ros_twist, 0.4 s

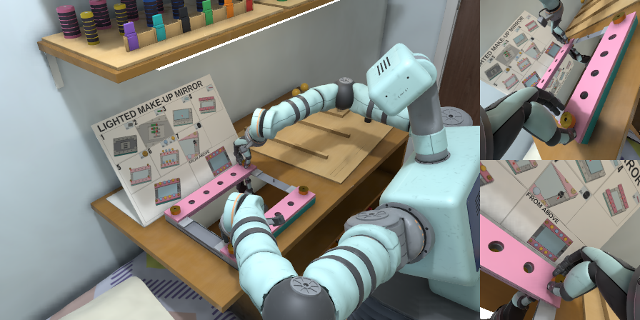R 634 0 46, 0 0 -100, 95 -30 0, 14, tips 14 27 103, 17 49 104, 3 57 105. L 440 292 58, 0 0 -100, -90 44 0, 36, tips 13 -15 104, 18 -64 105, 4 -64 105. Base. Camera -12 803 754, 53 -64 -56, -79 -61 -5

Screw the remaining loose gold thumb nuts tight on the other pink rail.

right_twist: {linear: {x: 0.000, y: 0.000, z: 0.000}, angular: {x: 0.00, y: 0.00, z: 0.00}}
right_gripper: {position: 0.000}
right_thumb: {thumb_x: -0.003, thumb_y: 0.000, thumb_z: -0.002}
right_index: {index_x: 0.001, index_y: 0.004, index_z: 0.000}
right_middle: {middle_x: 0.000, middle_y: 0.000, middle_z: 0.000}
left_twist: {linear: {x: -0.001, y: -0.001, z: -0.021}, angular: {x: 0.00, y: 0.00, z: 0.02}}
left_gripper: {position: 0.037}
left_thumb: {thumb_x: 0.000, thumb_y: 0.000, thumb_z: 0.000}
left_index: {index_x: 0.000, index_y: 0.000, index_z: 0.000}
left_middle: {middle_x: 0.000, middle_y: 0.000, middle_z: 0.000}
cmd_vel: {linear: {x: 0.000, y: 0.000}, angular: {z: 0.000}}
